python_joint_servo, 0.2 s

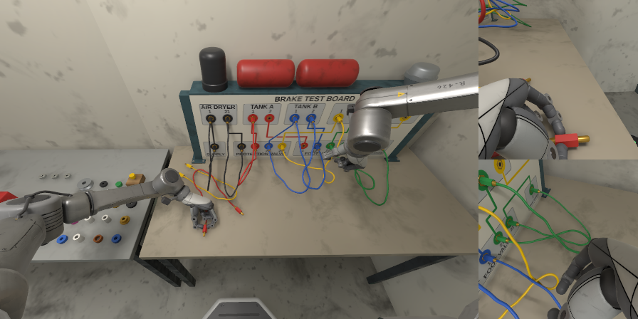R joints 102 76 -116 119 -112 63 -8, 555 -320 242, 44 35 -83, 0 -92 -39, 10, tips 17 32 122, 18 69 124, 7 47 80, -11 43 71. L joints 41 47 -76 78 -56 57 123, 426 126 3, -57 -11 -81, -19 98 0, 1, tips 18 -38 121, 24 -62 122, 7 -47 76, -10 -43 67. Torso joints 826. Base. Head -1 47. Camera 135 -1 704, 68 -1 -73, -1 -100 0
right.servo_j([1.780, 1.332, -2.024, 2.070, -1.947, 1.108, -0.141])
right.gripper.move(0.010)
right.move_thumb(0.017, 0.032, 0.122)
right.move_index(0.018, 0.069, 0.124)
right.move_middle(0.007, 0.047, 0.080)
right.move_ring(-0.011, 0.043, 0.071)
left.servo_j([0.723, 0.820, -1.334, 1.358, -0.985, 1.003, 2.144])
left.gripper.move(0.001)
left.move_thumb(0.018, -0.038, 0.121)
left.move_index(0.024, -0.062, 0.122)
left.move_middle(0.007, -0.047, 0.076)
left.move_ring(-0.010, -0.043, 0.067)
torso.move(0.826)
base.move(0.000, 0.000, 0.000)
head.move(-0.011, 0.821)

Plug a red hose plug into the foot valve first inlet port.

right.servo_j([1.781, 1.333, -2.024, 2.072, -1.948, 1.108, -0.141])
right.move_thumb(0.016, 0.032, 0.122)
right.move_index(0.018, 0.070, 0.124)
right.move_ring(-0.011, 0.043, 0.070)
left.servo_j([0.734, 0.840, -1.331, 1.394, -0.984, 1.003, 2.168])
left.gripper.move(0.000)
left.move_thumb(0.019, -0.054, 0.115)
left.move_index(0.022, -0.047, 0.114)
left.move_middle(0.007, -0.047, 0.073)
left.move_ring(-0.010, -0.043, 0.064)
